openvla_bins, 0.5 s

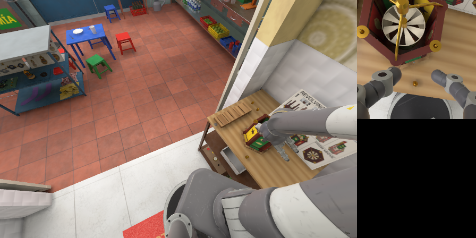R 480 97 749, 36 31 88, 60 65 -47, 45, tips 0 -35 176, 30 124 157, 0 33 178, -30 124 157. Base. Camera 924, 0 -51 -86

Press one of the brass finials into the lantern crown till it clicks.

105 192 178 115 110 137 76 128 128 128 128 128 128 128 128 128 128 128 128 128 128 128
